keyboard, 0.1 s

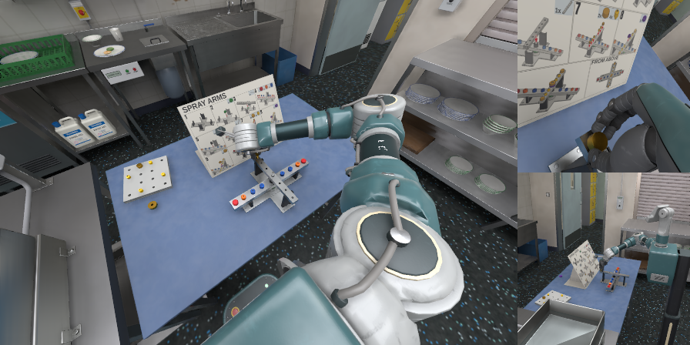R -12 536 473, -1 100 3, 38 -2 93, 16, tips 14 30 125, 24 61 126, 6 61 125, -10 43 56, -22 42 51. Base. Head -35 54. Camera 652, 0 81 58, 100 0 0

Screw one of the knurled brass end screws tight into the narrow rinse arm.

> e11 x15
